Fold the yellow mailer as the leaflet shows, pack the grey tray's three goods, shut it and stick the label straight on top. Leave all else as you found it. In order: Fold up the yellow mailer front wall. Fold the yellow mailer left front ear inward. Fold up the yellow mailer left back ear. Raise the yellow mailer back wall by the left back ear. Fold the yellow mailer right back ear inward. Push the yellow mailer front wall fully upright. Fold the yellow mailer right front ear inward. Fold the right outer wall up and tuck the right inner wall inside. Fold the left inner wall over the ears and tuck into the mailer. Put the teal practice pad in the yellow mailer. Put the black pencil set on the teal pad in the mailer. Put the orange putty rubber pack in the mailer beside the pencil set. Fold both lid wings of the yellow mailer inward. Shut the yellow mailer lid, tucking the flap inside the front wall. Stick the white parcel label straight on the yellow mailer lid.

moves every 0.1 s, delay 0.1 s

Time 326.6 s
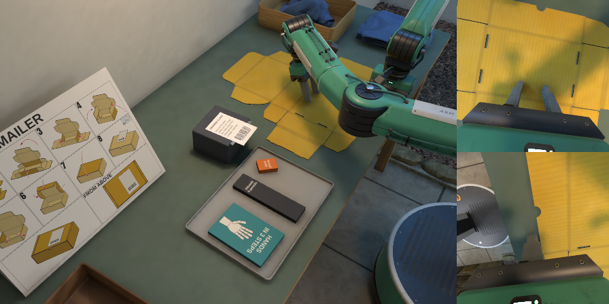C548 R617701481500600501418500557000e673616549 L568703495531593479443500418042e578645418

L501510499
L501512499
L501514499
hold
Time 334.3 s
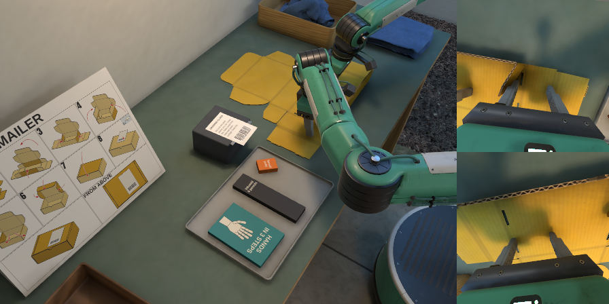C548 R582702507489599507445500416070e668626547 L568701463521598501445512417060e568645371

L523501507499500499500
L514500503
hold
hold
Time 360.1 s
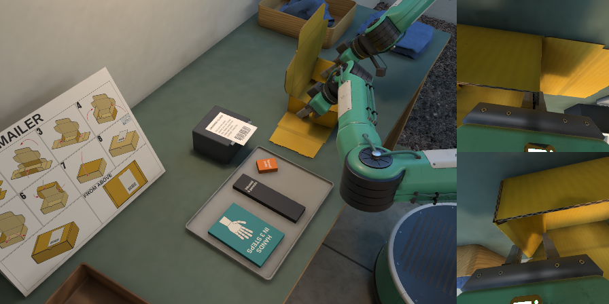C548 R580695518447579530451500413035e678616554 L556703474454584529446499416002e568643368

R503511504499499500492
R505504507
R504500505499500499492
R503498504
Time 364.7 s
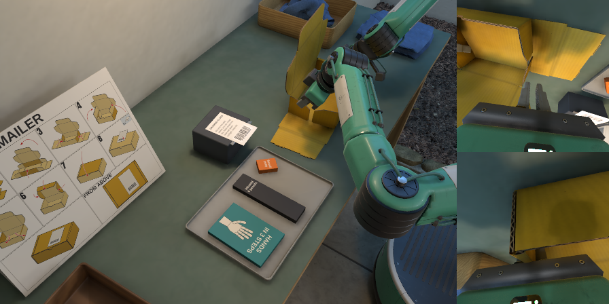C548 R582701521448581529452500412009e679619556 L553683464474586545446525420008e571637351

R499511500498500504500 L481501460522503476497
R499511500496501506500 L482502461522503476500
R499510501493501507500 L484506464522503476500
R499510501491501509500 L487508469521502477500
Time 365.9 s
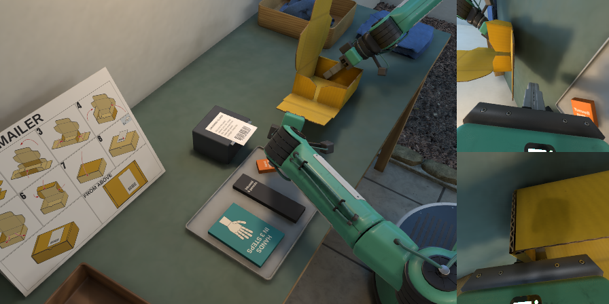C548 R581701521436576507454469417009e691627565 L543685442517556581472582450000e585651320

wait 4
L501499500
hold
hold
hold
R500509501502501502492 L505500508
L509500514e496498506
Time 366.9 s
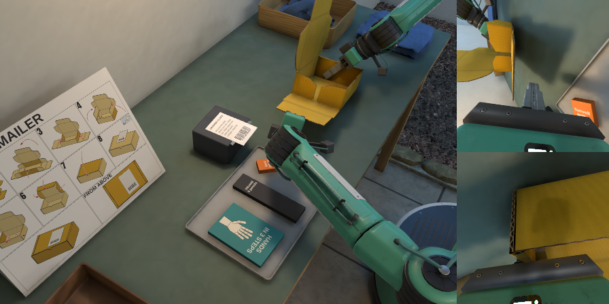C548 R581701521436576507454469417009e691627565 L543685442517556581472582450000e585651320

L510499516
R500510500502501502500 L508499513
R500510500505501500500 L505500509500499501500
R500510500508501499500 L503500506
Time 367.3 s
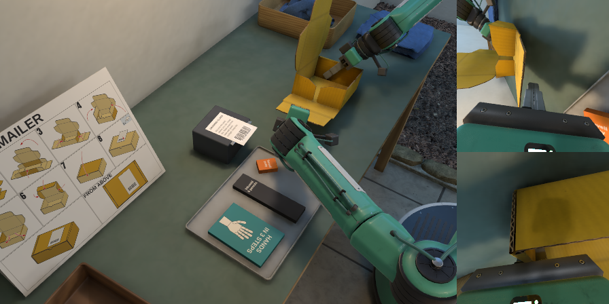C548 R581701521436577508454470417009e690627565 L547685448517556581471582450000e583650323

R500510500509501498500 L503499505499498502500
R500510501509500498500 L504499506499498503500
R500511501510500498500 L506499508498498503500
R500511501511500497500 L507499511497498503500
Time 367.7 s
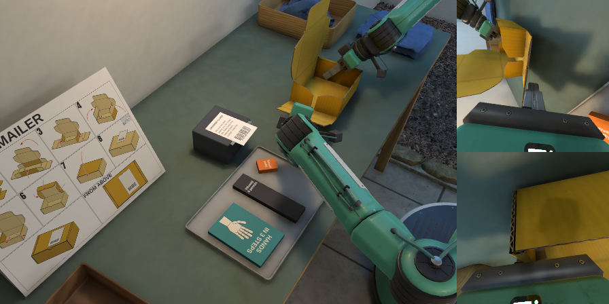C548 R581701520441579516452482414009e686624562 L548685450513557581470580448000e583650323

R500511502510500497500 L508498513496499504500
R500511502509500498500 L509499515495499504500
R500511502508500498500 L509499516496499503500
R501511503506500499500 L509499516496499503521
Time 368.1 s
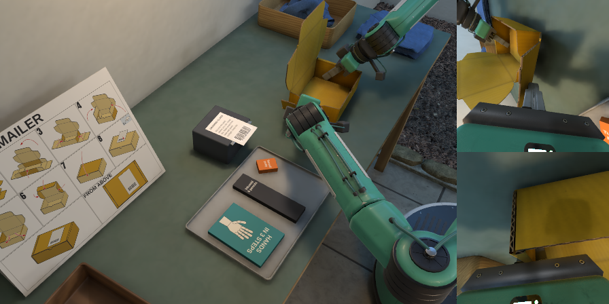C548 R581701520446580526451496413009e681621558 L551685456508562578467575443000e581648327

R501511503504500501500 L508499518492498507500
R501511503 L507499520489496511533
Re498507500 L507498521489496512500e488484526
L506499519490496511504
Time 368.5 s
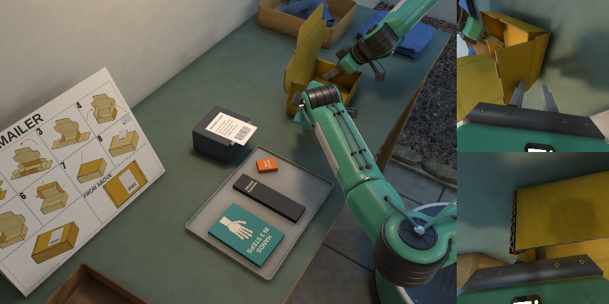C548 R581701520448580529451499413009e679620556 L554684464495573569461562432033e576643336

L505500518491497510500
L505501517493497509500
L505503517494497509500
L505506517495498508500
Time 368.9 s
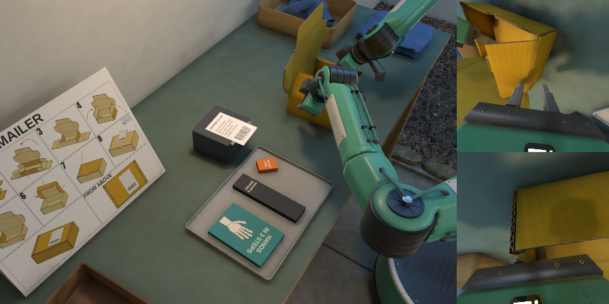C548 R581701520448580529450499413009e679620556 L556684470483578560457549424036e573640344

L505508516497498506500
L504511514497498506500
R500511502501498502500 L504512511494498507500
L503511508491499509503e495495524
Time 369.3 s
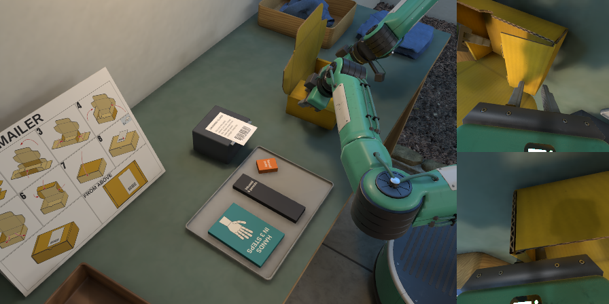C548 R581701520448580530450500413009e678620556 L557688476473579555454540420037e571639352

L502509505488499510500e496491526
L502510504486499511500
L502512504486500511500
L502514504487500511500
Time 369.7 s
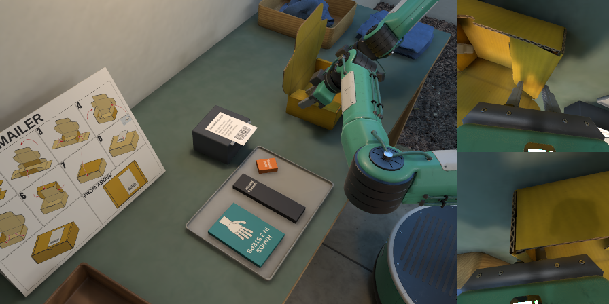C548 R581701520449580530450500413009e679620556 L558690477458582540451517414041e569636363

L502517503491500509500
L502520502495500507492
L501520500498501504500
L500519498500501501492
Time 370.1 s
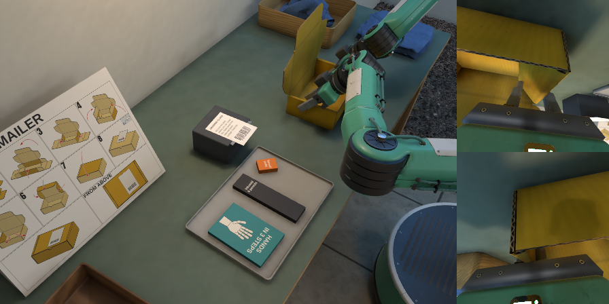C548 R581701520448580530450500413009e679620556 L558695477446579529451499413036e568635372

R500511501 L499512497501500499492
L497505494500500499500e500501493
L497501496500500499492e500497494
L498497497
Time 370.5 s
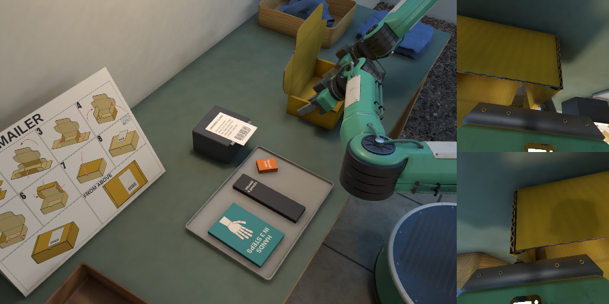C548 R581701520448580529451500413009e679620556 L557698476446578531450500413025e568637370

L499497498499500500492
L499497498499500500500
hold
L499499499499500500492
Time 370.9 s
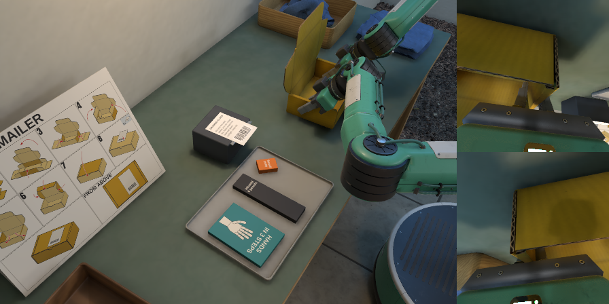C548 R581701520448580528451499413009e679620556 L557697475447579532450501413021e568636369

hold
L499500499
hold
L499500499499500501492
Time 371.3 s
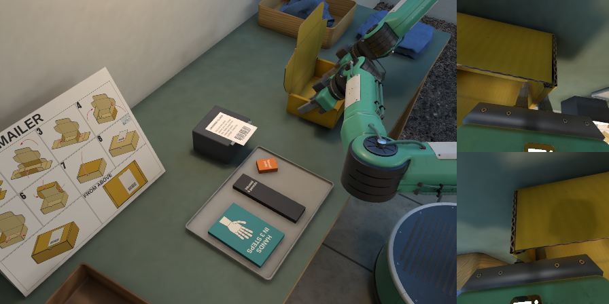C548 R581701520448580528451499413009e679620556 L557697475447579532450502413018e568636368

hold
L500500500
L500500500499500501492
L500499500499500501492
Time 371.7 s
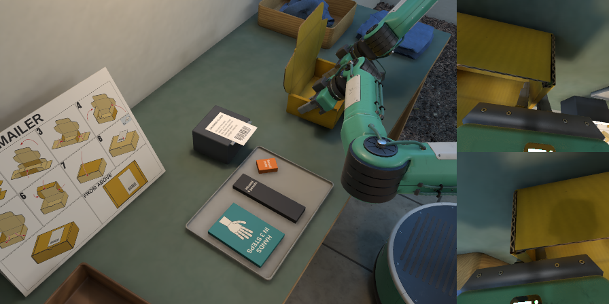C548 R581701520448580529451499413009e679620556 L556697474447579531450501413014e568636368

L501498502499500500495
L502497503500501500495
hold
hold
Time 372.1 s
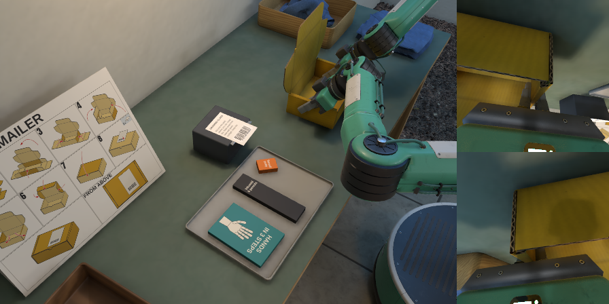C548 R581701520448580529451499413009e679620556 L556696474446579529451499413009e568636369

R500511501502499502506 L502502502501500499506
L502504502
L502508502
L502510502
L502513502
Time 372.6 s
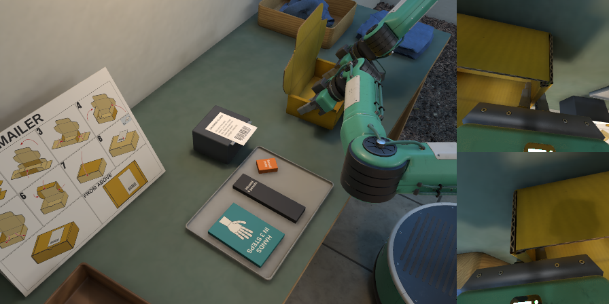C548 R581701520448580530451500413009e678620556 L556698474446579530451500413009e568637369

L501517501
R500514501 L501520501500501499506
R500516501 L501522501
R500519501 L501520501
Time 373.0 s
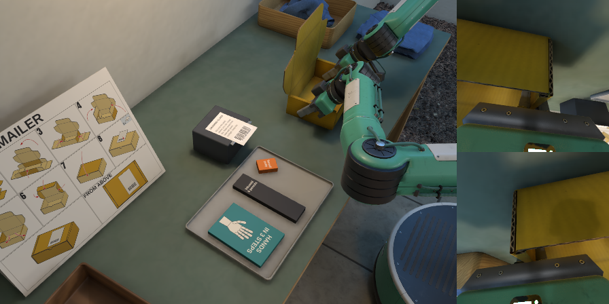C548 R581701520448580529451500413009e678620556 L556701474446579530451500413010e568639369

R500522501 L501522501
L500522501501500501500
hold
hold
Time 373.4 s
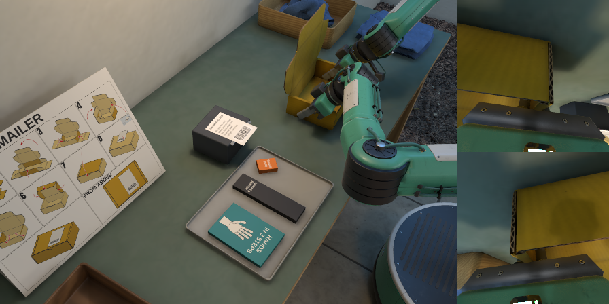C548 R581701520448580529451500413009e678620556 L556702474448580529451499413010e568639370

hold
R500511501501500502513 L499509502502501502513e500502500
R500501500e500506501 L498500502e500497498
R500497500e501498500 L498496502
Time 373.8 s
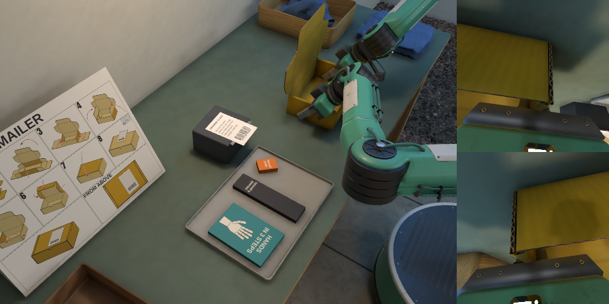C548 R581701520449581529451500413022e678620555 L556702474449581529451500413011e568638369

R500495500502500504500 L499494500
R503485499 L503484498
R507473498500500501504 L506473496500500500504
R512465495497500496500 L511466493498500496500
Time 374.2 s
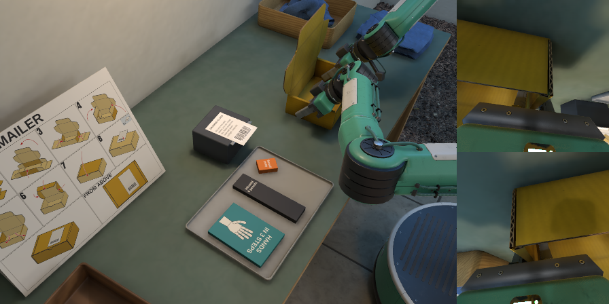C548 R582696520447580530450500413027e681616556 L556697474448580530450500413027e569635367

R516464494495500491505 L513465489495500492508
R523467499494500488500 L508469478493500489500e503481485
R529470504493500487506 L499475466493501488511e505485473
R536478512492500487500 L488486456493501490500e507492463
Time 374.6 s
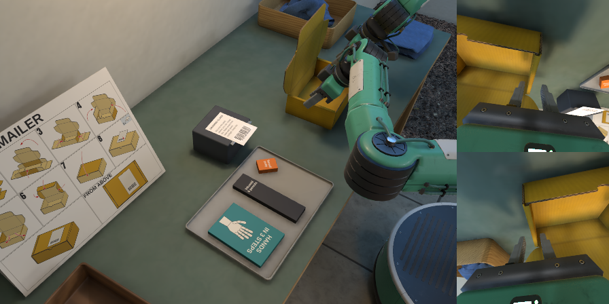C548 R588683519457587525450500413031e685608557 L560685469456586525450500413035e569629364

R540485519492500488506 L479496450494502492511
R542489524493500488500 L475501449495502492500
R542488525493500488507 L475501448495502493510
R542489524493500488500e531500513 L475501447495502493500e512504464
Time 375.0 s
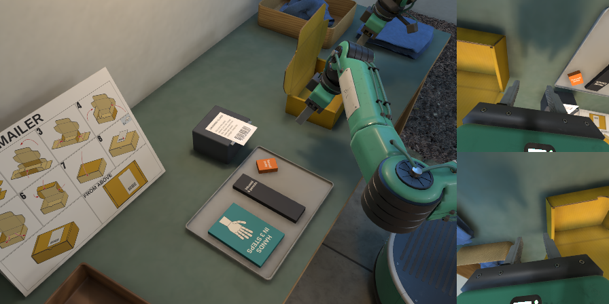C548 R606675527475596514451499413051e703606565 L550681446471594518447500415066e575629341

R540490523494500488500 L475501448495502493511e513504467
R525494514496500492500 L475501448495501493500e512504473
R510499506 L475501448494501493511e512504475
L474500448495502493500e511504479
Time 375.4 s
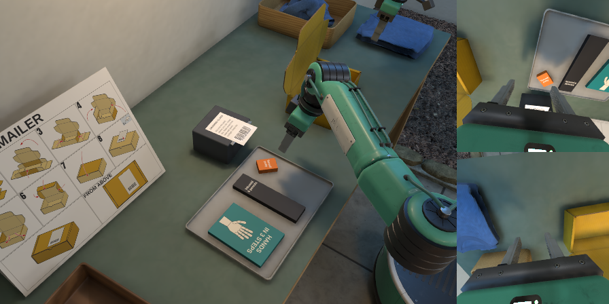C548 R619671534487599506451499413050e711606568 L541682426480597513445500416077e579630330

R501500500 L475500448495502493511e509503484
L475500447495502493500e509502485
L476500449495502494509
L476502451495501494500
